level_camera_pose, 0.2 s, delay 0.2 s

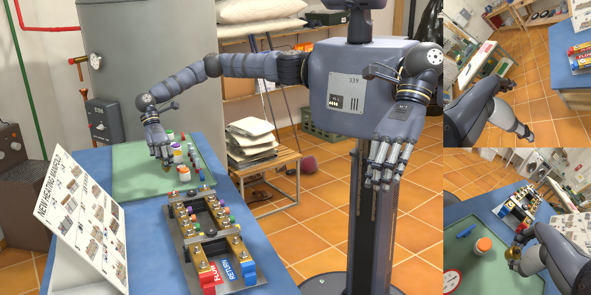R -239 580 1331, 1 100 -3, 42 -3 -91, 24, tips 15 26 124, 24 65 126, 6 64 126, -10 42 57, -22 41 52. L 291 375 738, 0 100 0, 70 0 71, 96, tips 15 12 123, 21 -106 124, 4 -106 125, -13 -107 122, -28 -104 102. Base. Camera 682, -3 38 93, 100 8 0
R440645583501600497542497409024t500500500i500500500m500500500r500500500l500500500 L573594435500600500570500571096t500500500i500500500m500500500r500500500l500500500 B500500500

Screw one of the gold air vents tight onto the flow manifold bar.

R445641562503600497566496425009t502515496i499492498m500493497r499501499
